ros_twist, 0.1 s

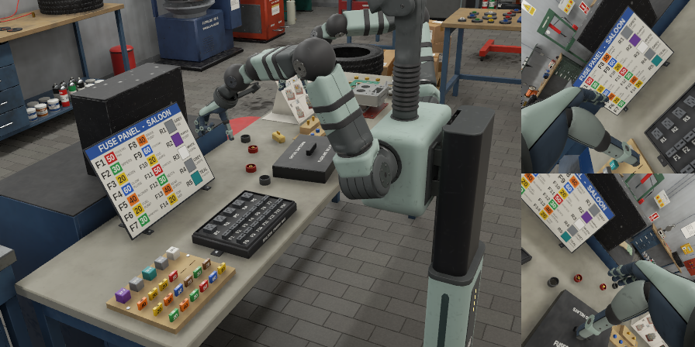R 508 -264 328, 0 0 -100, 100 0 0, 81, tips 13 -10 103, 18 89 104, 3 90 105, -11 90 102. L 533 149 323, 0 0 -100, -100 0 0, 81, tips 13 11 103, 20 -89 104, 5 -89 105, -9 -34 61. Base. Camera -356 1321 920, 48 -75 -44, -86 -51 -6

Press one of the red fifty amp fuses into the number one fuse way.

right_twist: {linear: {x: 0.000, y: 0.000, z: 0.000}, angular: {x: 0.00, y: 0.00, z: 0.00}}
right_gripper: {position: 0.081}
right_thumb: {thumb_x: 0.000, thumb_y: 0.000, thumb_z: 0.000}
right_index: {index_x: 0.000, index_y: 0.000, index_z: 0.000}
right_middle: {middle_x: 0.000, middle_y: 0.000, middle_z: 0.000}
right_ring: {ring_x: 0.000, ring_y: 0.000, ring_z: 0.000}
left_twist: {linear: {x: 0.000, y: 0.000, z: 0.000}, angular: {x: 0.00, y: 0.00, z: 0.00}}
left_gripper: {position: 0.081}
left_thumb: {thumb_x: 0.000, thumb_y: 0.000, thumb_z: 0.000}
left_index: {index_x: 0.005, index_y: 0.020, index_z: 0.005}
left_middle: {middle_x: 0.000, middle_y: 0.000, middle_z: 0.000}
left_ring: {ring_x: 0.000, ring_y: 0.003, ring_z: -0.022}
cmd_vel: {linear: {x: 0.000, y: 0.000}, angular: {z: 0.00}}
